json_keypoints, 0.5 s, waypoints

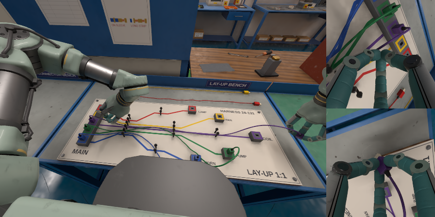R 388 -482 927, -15 -18 -97, -68 74 -4, 11, tips 0 -11 144, 15 5 145, -13 5 145. L 406 278 909, 0 64 -77, 0 77 64, 0, tips 0 8 147, 6 -4 148, -7 -3 147. Base. Camera 103 8 1340, 66 7 -75, 10 -99 0
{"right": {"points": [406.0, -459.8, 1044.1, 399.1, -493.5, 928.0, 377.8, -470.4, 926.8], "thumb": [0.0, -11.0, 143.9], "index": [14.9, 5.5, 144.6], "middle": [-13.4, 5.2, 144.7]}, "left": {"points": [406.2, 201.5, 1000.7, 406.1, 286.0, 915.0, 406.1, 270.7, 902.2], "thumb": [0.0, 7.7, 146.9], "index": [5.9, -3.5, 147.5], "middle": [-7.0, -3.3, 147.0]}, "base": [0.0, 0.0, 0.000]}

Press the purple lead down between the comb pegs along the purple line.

{"right": {"points": [437.3, -426.3, 1043.6, 396.9, -428.9, 930.2, 379.4, -423.2, 938.0], "thumb": [0.0, -10.8, 143.9], "index": [-4.1, 2.5, 134.6], "middle": [5.7, 1.5, 134.7]}, "left": {"points": [406.3, 211.3, 945.6, 406.2, 298.3, 862.0, 406.2, 278.8, 845.6], "thumb": [0.0, -6.5, 138.8], "index": [-12.3, 6.7, 134.3], "middle": [11.2, 6.8, 134.9]}, "base": [0.0, -0.1, 0.000]}
